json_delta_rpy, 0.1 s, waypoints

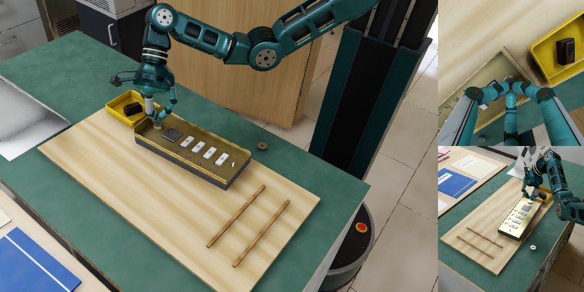R 505 -349 939, 0 -1 -100, -91 -42 0, 8, tips 0 -13 153, 10 6 153, -10 6 153. Base. Camera 1027 234 1591, -58 -42 -70, -62 78 4

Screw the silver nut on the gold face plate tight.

{"arm": {"position": {"x": 0.4, "y": 0.1, "z": 2.0}, "rotation": {"roll": 0.4, "pitch": -0.3, "yaw": 4.0}, "thumb": {"thumb_x": 0.0, "thumb_y": 1.1, "thumb_z": -0.3}, "index": {"index_x": 0.0, "index_y": 0.0, "index_z": -1.0}, "middle": {"middle_x": 0.1, "middle_y": 0.0, "middle_z": -1.0}}, "base": {"forward": 0.6, "left": 0.0, "turn_left": 0.0}}
